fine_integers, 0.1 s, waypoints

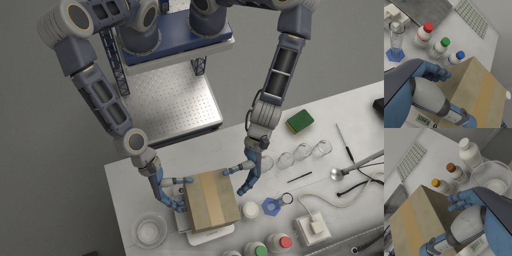R 834 -169 277, 49 83 -26, 55 -53 -65, 79, tips 12 -11 103, 17 89 104, 3 74 107, -10 90 103. L 848 -20 278, 32 -91 -26, -64 -41 65, 76, tips 13 11 103, 17 -76 107, 3 -80 107, -11 -90 102. Camera 978 -234 1192, -34 15 -93, 32 95 4
83362,-16897,27710,-19196,-2845,-9410,7938,1248,-1067,10304,1729,8908,10421,330,7355,10695,-1049,8956,10261,84845,-2006,27781,18582,-4684,8119,7619,1272,1054,10323,1680,-7639,10723,345,-8011,10670,-1052,-9029,10191

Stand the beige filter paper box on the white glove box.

81453,-19426,29710,-19158,-2848,-9404,8060,1239,-1099,10361,1738,8972,10398,330,8855,10495,-1038,8955,10265,83587,522,29781,18551,-4681,8107,8060,1259,1026,10333,1780,-8839,10423,345,-8911,10570,-1076,-9041,10166
